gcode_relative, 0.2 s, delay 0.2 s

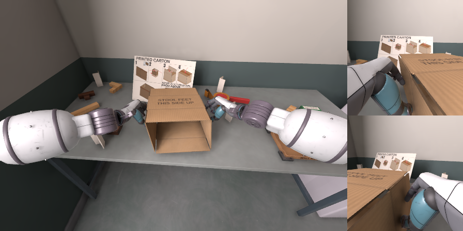R 724 -239 929, 25 54 -80, 97 -9 24, 21, tips 14 31 151, 22 91 154, 9 54 89. L 741 50 925, 18 -58 -80, -98 -2 -21, 34, tips 18 -20 153, 21 -96 154, 9 -54 92. Base. Head -7 43. Camera 211 -10 1419, 73 -9 -68, -12 -99 0

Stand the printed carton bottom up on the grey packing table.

T1 G91 G1 X-2.5 Y-1.1 Z16.9 A0.5 B8.1 C0.3 S24.9
T1 M100 (thumb) 0.5 -3.9 1.2
T1 M100 (index) -0.1 4.3 1.3
T1 M100 (middle) 0.0 0.1 -2.6
T2 G91 G1 X-2.8 Y-0.4 Z16.1 A0.5 B7.9 C0.4 S35.3
T2 M100 (index) 1.1 0.6 0.9
